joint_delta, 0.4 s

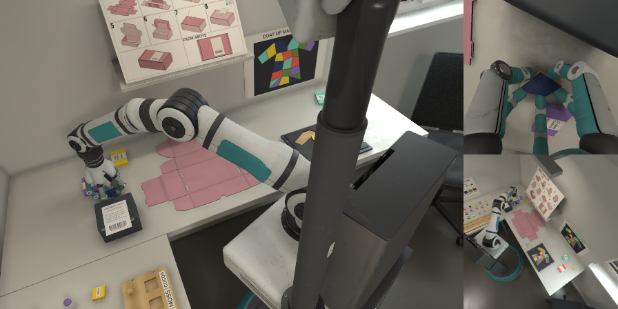R joints -25 57 62 0 60 -14, 689 291 824, 0 0 -100, 78 63 0, 36, tips 0 -29 146, 28 -9 146, 17 23 146, -12 17 147, -29 -9 146. Torso joints 619. Base. Camera -190 463 1688, 56 -48 -68, -69 -72 -6

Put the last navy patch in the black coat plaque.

R506498468500534494485t500503499i495502498m498496498r503496498l505501499
